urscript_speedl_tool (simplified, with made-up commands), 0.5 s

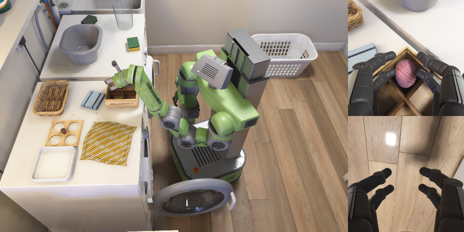R 56 1706 1442, -1 100 3, -98 0 -20, 50, tips 18 -33 146, 18 33 147, -18 33 147, -18 -33 146. L -297 991 981, -54 67 51, 69 0 72, 37, tips 18 27 147, 18 -26 147, -18 -27 146, -18 26 146. Base. Camera 1914, 0 79 61, 100 0 0

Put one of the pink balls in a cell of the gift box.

right: speedl(in_tool([0.000, 0.000, 0.000, 0.00, 0.00, 0.00]), a=5)
right: rq_move(153)
right: set_thumb([0.000, 0.000, 0.000])
right: set_index([0.000, 0.000, 0.000])
right: set_middle([0.000, 0.000, 0.000])
right: set_ring([0.000, 0.000, 0.000])
left: speedl(in_tool([-0.001, 0.000, -0.002, 0.00, 0.00, 0.00]), a=5)
left: rq_move(149)
left: set_thumb([0.000, 0.016, 0.000])
left: set_index([0.000, -0.017, 0.000])
left: set_middle([0.000, -0.022, 0.003])
left: set_ring([0.000, 0.023, 0.002])
set_base([0.000, 0.000, 0.000])
